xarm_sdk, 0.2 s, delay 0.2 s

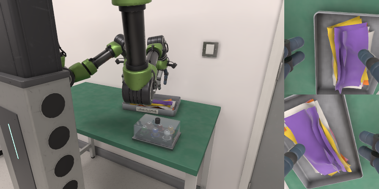R 530 -101 168, 1 0 -100, -100 -1 -1, 76, tips 0 -47 146, 12 46 147, -12 46 147. L 485 80 167, 0 0 -100, 98 20 0, 76, tips 0 47 146, 12 -46 147, -12 -46 147. Base. Camera -354 -529 469, 79 50 -35, 53 -85 0
right.set_servo_cartesian([530.4, -101.5, 168.2, -179.6, 0.0, -89.6])
right.set_gripper_position(510)
right.move_thumb(0.0, -46.9, 145.6)
right.move_index(11.5, 45.9, 146.7)
right.move_middle(-11.5, 45.8, 146.6)
left.set_servo_cartesian([485.3, 80.1, 167.4, 179.8, 0.1, 101.4])
left.set_gripper_position(512)
left.move_thumb(0.0, 46.9, 145.5)
left.move_index(11.5, -46.0, 146.8)
left.move_middle(-11.5, -46.2, 146.8)
base.move(0.0, 0.0, 0.0)

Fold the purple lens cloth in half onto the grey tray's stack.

right.set_servo_cartesian([459.7, -76.4, 189.1, -179.9, 0.0, -89.6])
right.set_gripper_position(605)
right.move_thumb(0.0, -54.3, 145.6)
right.move_index(11.5, 53.2, 146.8)
right.move_middle(-11.5, 53.1, 146.6)
left.set_servo_cartesian([417.3, 102.6, 187.8, 180.1, 0.0, 101.3])
left.set_gripper_position(607)
left.move_thumb(0.0, 54.3, 145.5)
left.move_index(11.5, -53.2, 146.8)
left.move_middle(-11.5, -53.2, 146.9)
base.move(-0.1, 0.2, 0.0)
